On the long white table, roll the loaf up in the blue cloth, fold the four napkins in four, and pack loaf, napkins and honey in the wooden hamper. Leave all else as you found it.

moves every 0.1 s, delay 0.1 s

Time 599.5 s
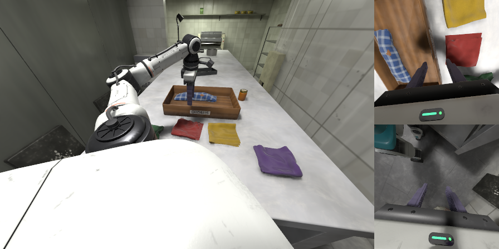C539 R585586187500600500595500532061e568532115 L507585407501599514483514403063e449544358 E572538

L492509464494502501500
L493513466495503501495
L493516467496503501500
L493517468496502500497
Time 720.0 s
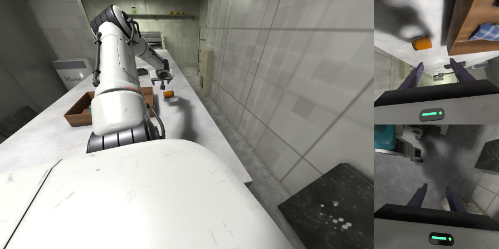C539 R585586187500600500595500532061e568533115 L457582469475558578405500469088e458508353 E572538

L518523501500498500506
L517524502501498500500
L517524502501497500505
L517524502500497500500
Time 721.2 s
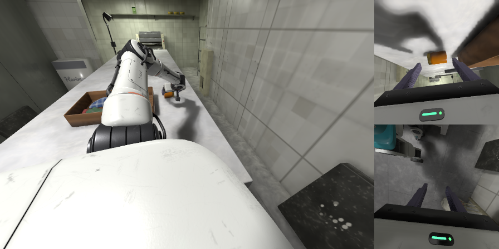C539 R585586187500600500595500532061e568533115 L470600471469557576408500462104e463525360 E572538

L498504505
L496508510
L494509512
L494509512
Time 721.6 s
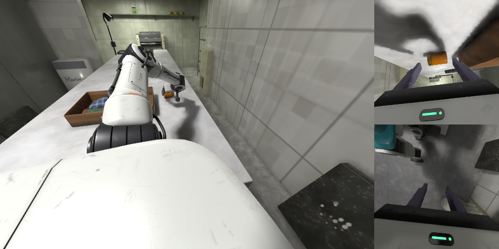C539 R585586187500600500595500532061e568533115 L470601473469557576408500462104e462528361 E572538

L495508511
L496509511500501499497
L497508512
L494507513501500500500
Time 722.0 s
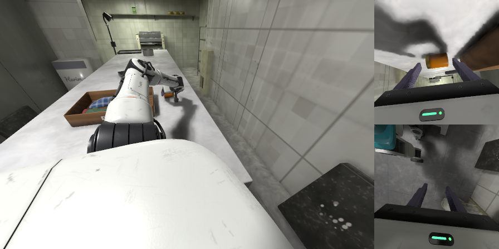C539 R585586187500600500595500532061e568533115 L467605478469558575407500462104e461538362 E572538

L492508512
L495509511
L497507511
L497508511
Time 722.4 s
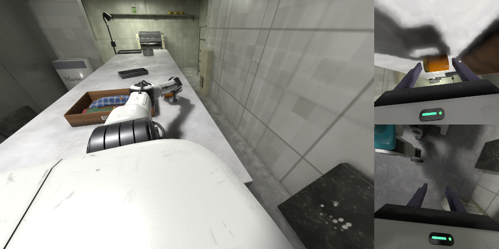C539 R585586187500600500595500532061e569533115 L465609483469558575408500462101e462557362 E572538

L498506508
L501502503501500500497
hold
hold
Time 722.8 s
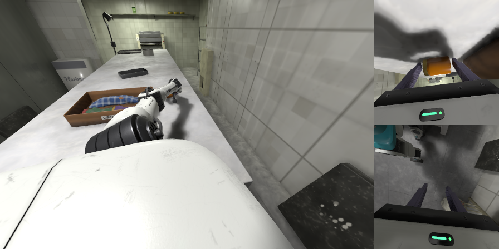C539 R585586187500600500595500532061e568533115 L464612486469558576407501462101e468562362 E572538

hold
hold
hold
L499500500500500500492
hold
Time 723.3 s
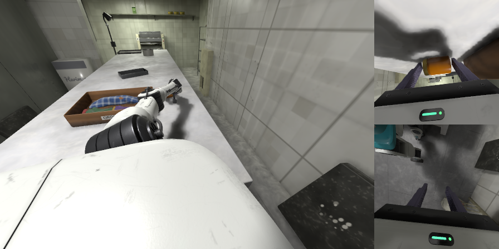C539 R585586187500600500595500532061e569533115 L464611486469557576407501462098e468562362 E572538

L500500500500500500493
hold
L500500500500500500494
hold
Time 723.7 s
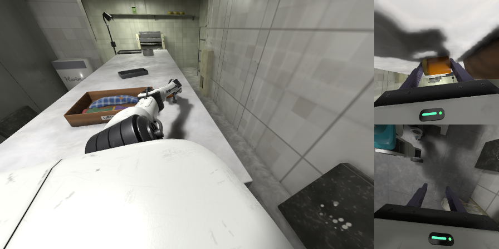C539 R585586187500600500595500532061e569533115 L464611486469557576407501462083e468562362 E572538

hold
L500500500500500500493
hold
L500500500500500500490
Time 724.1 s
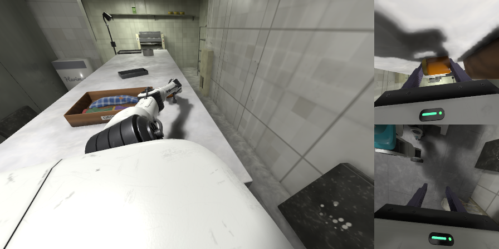C539 R585586187500600500595500532061e569533115 L464611486469557576407501462077e468562362 E572538

L500500500500500500490
L500500500500500500490
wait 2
L500498499
L501495498
L501493497
L501493497500500501500
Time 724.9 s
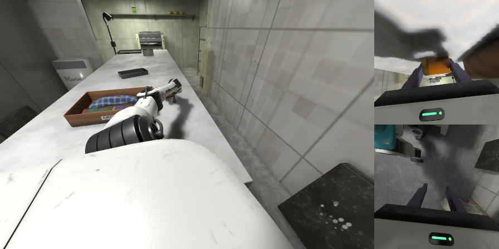C539 R585586187500600500595500532061e569533115 L464611485469557576407500462076e466561362 E572538

L500493497
L501493497
hold
hold
